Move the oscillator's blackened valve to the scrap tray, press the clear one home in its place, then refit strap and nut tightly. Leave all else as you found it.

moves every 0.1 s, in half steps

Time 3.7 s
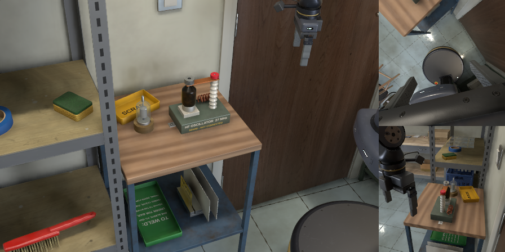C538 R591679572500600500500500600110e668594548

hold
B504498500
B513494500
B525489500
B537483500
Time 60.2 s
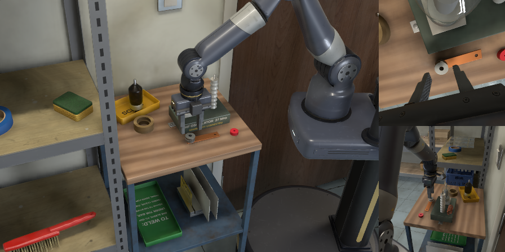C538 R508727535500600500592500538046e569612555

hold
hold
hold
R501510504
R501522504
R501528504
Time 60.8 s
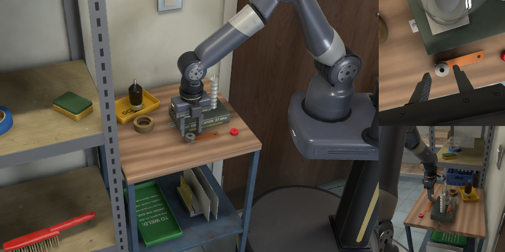C538 R508730535500600500592500539046e567614554

R500524502
R502522501
R502518501
R502510501
hold
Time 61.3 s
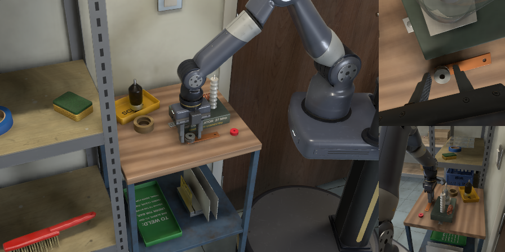C538 R508735535500600500592500539046e565616553

hold
R500498502500500500460
R500498502500500500460
R502498501500500502460
hold
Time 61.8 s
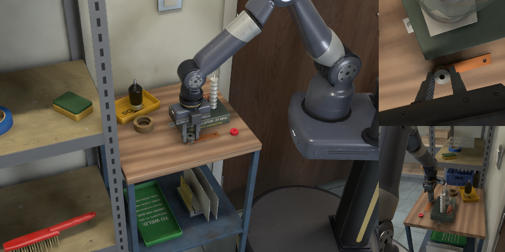C538 R508735535500600500592500539030e565616553

R502498501500500500500
hold
hold
R500482500
R500460500
R502434501
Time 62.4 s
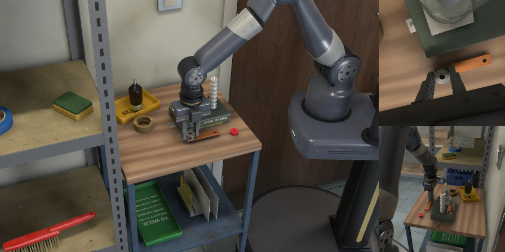C538 R507732535500600500592500539030e567614554

R502416501
R502404501
R502400501
R502400501
R501400506
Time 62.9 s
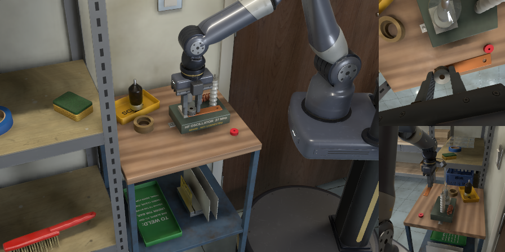C538 R508706535500600500592500538030e579606557

R500408523
R499418546
R498448573
R496478588
R496494590
